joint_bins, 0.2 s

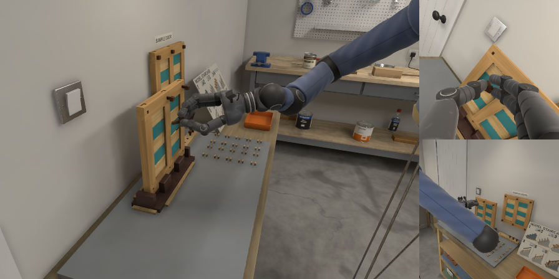R joints 38 48 -75 127 29 -47 96, 763 -69 308, 90 36 -25, 44 -69 58, 3, tips 0 -15 176, 15 9 176, -15 13 178. Torso joints 881. Base. Camera 492 643 637, 23 -85 -46, -96 -28 4

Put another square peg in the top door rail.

116 104 129 126 183 126 77 1 128 128 128 128 128 128 128 129 128 129 128 128 128
